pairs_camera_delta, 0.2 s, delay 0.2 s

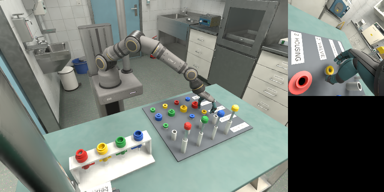R 330 68 832, 2 82 58, 86 28 -43, 49, tips 12 8 105, 18 70 106, 3 70 105. Base. Camera 595, -3 -82 -58

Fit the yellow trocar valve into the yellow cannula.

position x=-1 y=+15 z=+11 grip=-32 thumb thumb_x=+0 thumb_y=+17 thumb_z=+0 index index_x=+0 index_y=-16 index_z=+0 middle middle_x=+0 middle_y=-15 middle_z=+0 | base forward=+0 left=+0 turn_left=+0.0
